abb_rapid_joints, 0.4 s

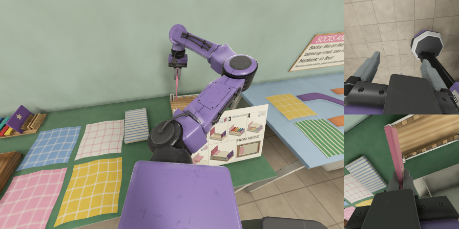R joints 67 142 106 89 -35 -112 75, 71 -724 292, 1 0 -100, -100 -1 -1, 12. L joints 92 113 121 124 -1 -159 86, 271 469 352, 0 0 -100, 0 -100 0, 94. Torso joints 753. Base. Head -86 48. Camera 55 -79 688, 5 -67 -74, -100 -7 0
T_ROB_R: MoveAbsJ [66.7,142.1,106.4,88.5,-35.2,-111.7,75.1], vmax, fine, tool0;
T_ROB_R: g_MoveTo 11.7;
T_ROB_L: MoveAbsJ [91.9,112.8,120.7,124.3,-1.0,-159.3,85.8], vmax, fine, tool0;
T_ROB_L: g_MoveTo 94.0;
Set_torso [753.5];
Set_base [0.0,0.0,0.0];
Set_head [-86.0,48.0];

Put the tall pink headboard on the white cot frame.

T_ROB_R: MoveAbsJ [66.4,141.9,106.6,88.7,-35.2,-111.6,75.4], vmax, fine, tool0;
T_ROB_R: g_MoveTo 0.1;
T_ROB_L: MoveAbsJ [92.1,113.2,120.6,124.3,-0.9,-159.4,85.5], vmax, fine, tool0;
Set_base [0.0,0.0,-2.6];
